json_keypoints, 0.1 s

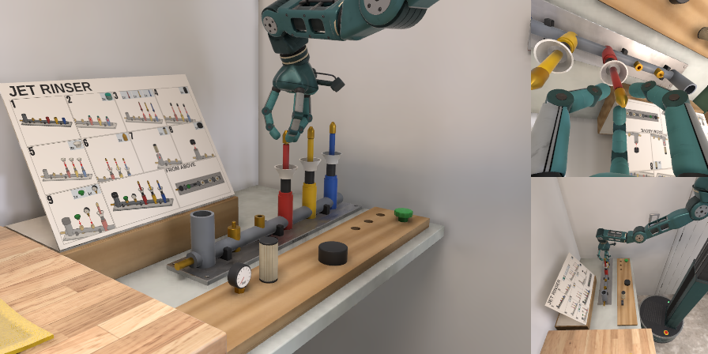R 626 97 201, -5 21 -98, -23 95 21, 28, tips 0 -23 152, 20 12 153, -19 11 152. Base. Camera -284 673 382, 84 -48 -25, -50 -87 0
{"arm": {"points": [632.1, 72.3, 318.5, 631.9, 74.2, 196.0, 620.9, 120.3, 206.4], "thumb": [0.0, -22.6, 151.8], "index": [19.9, 11.5, 152.6], "middle": [-19.1, 11.0, 152.0]}, "base": [0.0, 0.0, 0.000]}

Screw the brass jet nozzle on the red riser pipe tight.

{"arm": {"points": [642.3, 78.4, 318.3, 641.4, 79.8, 195.9, 610.5, 116.2, 206.3], "thumb": [0.0, -22.6, 152.9], "index": [20.3, 11.9, 152.1], "middle": [-19.4, 10.9, 152.0]}}
